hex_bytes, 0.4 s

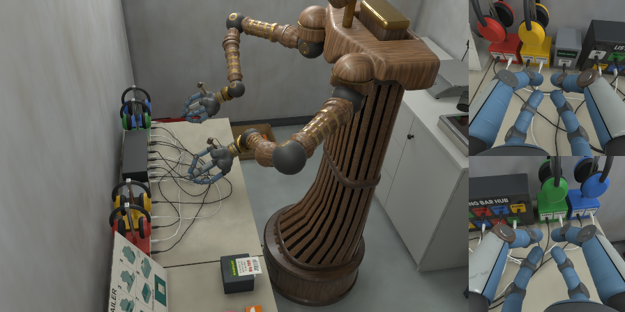R -225 1165 1752, -86 50 -1, 35 61 71, 26, tips 0 -23 178, 23 0 179, 0 23 179, -23 0 179. L -155 1166 1297, -83 50 -25, -54 -61 58, 24, tips 0 22 179, 22 0 179, 0 -22 179, -21 0 179. Base. Camera 1381, 0 63 77, 100 -1 0

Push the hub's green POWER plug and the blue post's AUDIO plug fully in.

done
